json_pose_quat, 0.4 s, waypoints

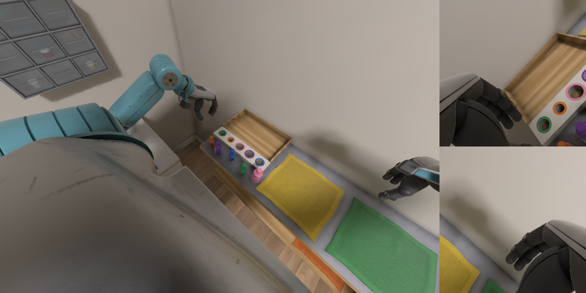R 482 -149 237, 0 0 -100, 100 -2 0, 46, tips 15 16 124, 21 77 125, 4 78 125. L 372 396 186, 0 0 -100, -99 12 0, 33, tips 15 -22 124, 21 -70 126, 4 -70 125. Base. Camera 101 51 584, 41 41 -82, 71 -71 0
{"right": {"position": [0.482, -0.149, 0.237], "rotation": [0.001, -0.713, -0.701, 0.000], "gripper": 0.046, "thumb": [0.015, 0.016, 0.124], "index": [0.021, 0.077, 0.125], "middle": [0.004, 0.078, 0.125]}, "left": {"position": [0.372, 0.396, 0.186], "rotation": [0.000, 0.665, -0.747, -0.002], "gripper": 0.033, "thumb": [0.015, -0.022, 0.124], "index": [0.021, -0.070, 0.126], "middle": [0.004, -0.070, 0.125]}, "base": [0.000, 0.000, 0.000]}

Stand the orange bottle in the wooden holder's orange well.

{"right": {"gripper": 0.050, "thumb": [0.015, 0.014, 0.124], "index": [0.021, 0.079, 0.125], "middle": [0.004, 0.079, 0.125]}, "left": {"position": [0.383, 0.384, 0.073], "rotation": [-0.002, 0.644, -0.765, 0.001], "gripper": 0.030, "thumb": [0.015, -0.024, 0.124], "index": [0.021, -0.069, 0.125]}}
